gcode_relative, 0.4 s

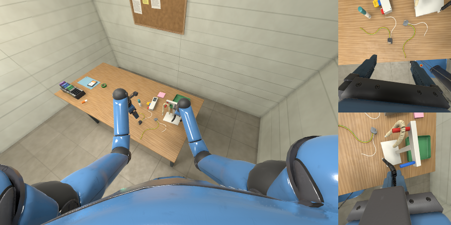R 601 -117 1030, 40 5 -91, 82 -47 33, 13. L 595 218 1078, 18 -2 -98, -76 -64 -13, 94. Camera 102 -6 1746, 57 -5 -82, -9 -100 0

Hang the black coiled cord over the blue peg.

T1 G91 G1 X8.1 Y-3.7 Z-0.5 A0.0 B0.0 C0.0 S0.4
